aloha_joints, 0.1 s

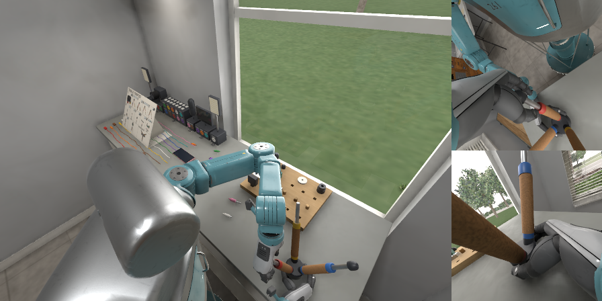R joints 57 15 -96 87 144 26 -11, 458 156 17, -3 93 -36, 100 3 0, 60, tips 15 9 124, 24 85 126, 7 83 125. L joints 91 37 -70 132 90 -89 -29, 358 101 202, 38 25 -89, 41 82 41, 34, tips 15 -22 125, 23 -71 126, 7 -71 126. Torso joints 274. Base. Camera 286 -167 863, -11 75 -65, 99 9 -6
[1.583, 0.640, -1.229, 2.299, 1.573, -1.546, -0.510, 0.35, 0.015, -0.022, 0.125, 0.023, -0.071, 0.126, 0.007, -0.071, 0.126, 0.991, 0.255, -1.672, 1.514, 2.514, 0.462, -0.187, 0.62, 0.015, 0.009, 0.124, 0.024, 0.085, 0.126, 0.007, 0.083, 0.125, 0.274, 0.000, 0.000, 0.000]

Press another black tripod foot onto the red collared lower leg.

[1.529, 0.669, -1.267, 2.297, 1.489, -1.515, -0.562, 0.35, 0.015, -0.023, 0.125, 0.023, -0.071, 0.126, 0.007, -0.071, 0.126, 0.990, 0.255, -1.671, 1.514, 2.514, 0.461, -0.187, 0.47, 0.016, 0.033, 0.121, 0.024, 0.074, 0.125, 0.006, 0.072, 0.123, 0.274, 0.000, 0.000, 0.000]
